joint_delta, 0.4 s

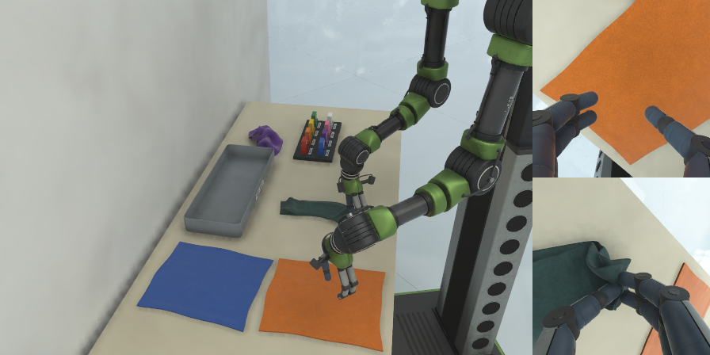R joints -29 -11 88 -9 -79 -76, 320 -28 54, -15 50 -85, -24 82 52, 0, tips 0 -9 145, 12 5 147, -12 5 147. L joints 22 2 85 -140 86 -90, 474 303 117, 0 0 -100, 41 -91 0, 52, tips 0 35 145, 12 -34 147, -12 -34 147. Torso joints 828. Base. Camera 718 1218 1080, -7 -83 -55, -99 11 -4

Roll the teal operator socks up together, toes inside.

R644508438634573327500t500512495i500490495m500490495 L500500500500500500499t500501500i500499500m500501500 B500500500
